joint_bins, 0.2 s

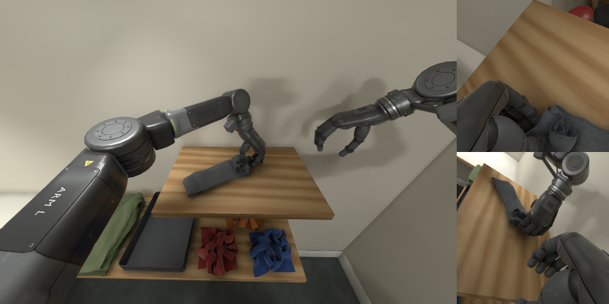R joints 89 65 -59 90 119 -86 -39, 444 -302 457, 5 12 -99, 34 93 13, 44, tips 15 17 125, 21 77 125, 4 76 126, -12 77 122, -28 79 109. L joints 100 1 -92 53 118 -81 -53, 504 -70 351, 6 24 -97, 25 94 24, 10, tips 15 -34 125, 21 -59 126, 4 -59 126, -13 -60 121, -28 -62 109. Torso joints 398. Base. Head 0 35. Camera 80 -3 707, 81 0 -58, 0 -100 0

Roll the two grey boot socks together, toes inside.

128 128 128 128 128 128 128 117 128 128 128 128 128 128 128 128 128 128 128 128 128 128 128 128 129 128 129 128 128 128 0 128 126 128 128 131 128 128 131 128 128 130 128 128 130 128 128 128 128 128 128 128
